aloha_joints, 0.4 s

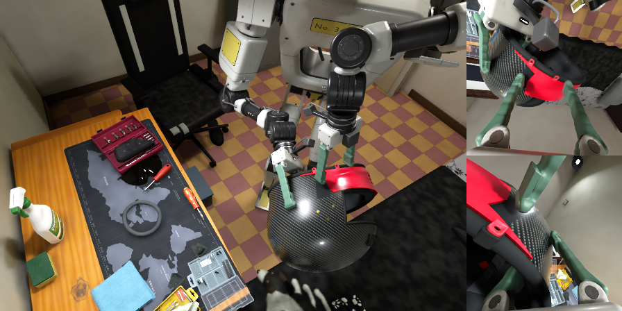R joints 33 10 -46 115 29 -33 138, 625 -29 320, 94 33 -8, 29 -68 67, 28. L joints 146 -5 -113 92 -79 27 -133, 523 50 390, 11 23 -97, -74 67 8, 88. Torso joints 504. Camera 1027 -121 1022, -59 -13 -80, -28 96 4
[2.550, -0.079, -1.975, 1.604, -1.371, 0.464, -2.324, 0.71, 0.578, 0.173, -0.799, 2.013, 0.502, -0.584, 2.415, 0.22, 0.504]

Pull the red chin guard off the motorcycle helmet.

[2.550, -0.078, -1.973, 1.607, -1.372, 0.463, -2.321, 0.71, 0.573, 0.172, -0.795, 2.016, 0.497, -0.574, 2.444, 0.00, 0.504]
